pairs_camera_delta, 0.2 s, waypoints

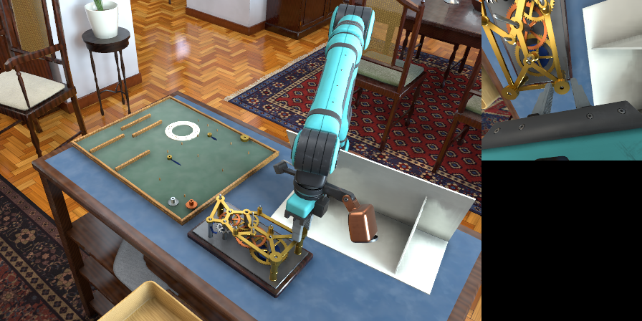R 140 160 979, -4 79 61, 57 -48 66, 35. Base. Camera 820, 3 -79 -61

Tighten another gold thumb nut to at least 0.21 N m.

position x=+0 y=+1 z=+0 rotation rx=+0.4 ry=-4.7 rz=-4.1 | base forward=+0 left=+0 turn_left=+0.0
